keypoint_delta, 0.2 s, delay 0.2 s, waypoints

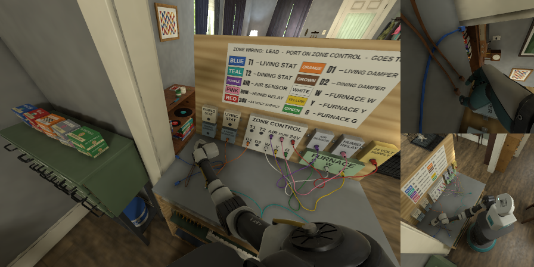R 22 664 647, 33 73 60, -87 0 49, 18, tips 15 24 124, 15 70 125, 6 43 74, -10 41 66, -21 39 59. Base. Head -25 39. Camera 1556, 0 63 78, 100 0 0

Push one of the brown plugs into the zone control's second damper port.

R510522517502501499493501502t500500500i500501500m500500499r500500499l500501499 B500500500 E500502
